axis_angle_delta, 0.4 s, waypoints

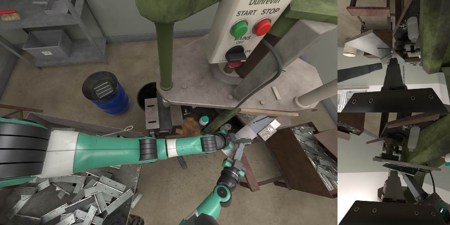R 559 -80 693, 90 35 -24, -38 92 -8, 0. L 580 -40 680, 79 -24 -57, 25 97 -8, 0. Base. Camera 230 48 1296, 19 31 -93, 85 -52 0

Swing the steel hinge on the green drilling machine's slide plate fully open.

right position: -1.2 -0.5 -1.5; rotation: 0.91 0.38 -0.17 2.8
left position: 0.1 0.1 0.3; rotation: 0.32 0.94 -0.10 1.2
base: 0.0 0.0 0.0
